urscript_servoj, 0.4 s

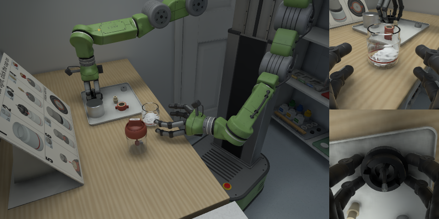R joints 15 16 52 20 146 107 -111, 586 -330 20, 0 -1 -100, -45 -89 1, 58, tips 19 -36 146, 18 37 146, -18 37 147, -18 -37 147. L joints 9 -9 19 66 113 -93 16, 491 17 42, 34 -93 -14, -94 -34 0, 87, tips 18 51 147, 18 -53 147, -18 -55 147, -18 54 147. Torso joints 721. Base. Camera 962 533 571, -55 -61 -58, -74 68 -1
servoj([0.2543, 0.2838, 0.9085, 0.3493, 2.5433, 1.8626, -1.9452]) # right
rq_move(139) # right
set_thumb([0.019, -0.036, 0.146]) # right
set_index([0.018, 0.037, 0.146]) # right
set_middle([-0.018, 0.037, 0.147]) # right
set_ring([-0.018, -0.037, 0.147]) # right
servoj([0.1641, -0.1552, 0.3378, 1.1574, 1.9636, -1.6295, 0.2779]) # left
rq_move(78) # left
set_thumb([0.018, 0.051, 0.147]) # left
set_index([0.018, -0.053, 0.147]) # left
set_middle([-0.018, -0.055, 0.147]) # left
set_ring([-0.018, 0.054, 0.147]) # left
set_torso([0.721])
set_base([0.000, 0.000, 0.0000])

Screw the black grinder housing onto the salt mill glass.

servoj([0.2546, 0.2822, 0.9099, 0.3500, 2.5432, 1.8631, -1.9458]) # right
rq_move(180) # right
set_thumb([0.019, -0.009, 0.138]) # right
set_index([0.018, -0.001, 0.133]) # right
set_middle([-0.018, -0.001, 0.133]) # right
set_ring([-0.018, 0.002, 0.133]) # right
servoj([0.0314, -0.0881, 0.2994, 1.0917, 1.9351, -1.4576, 0.1822]) # left
rq_move(94) # left
set_thumb([0.018, 0.049, 0.147]) # left
set_index([0.018, -0.046, 0.147]) # left
set_middle([-0.018, -0.049, 0.147]) # left
set_ring([-0.018, 0.046, 0.147]) # left
set_base([0.000, 0.000, 0.0001])
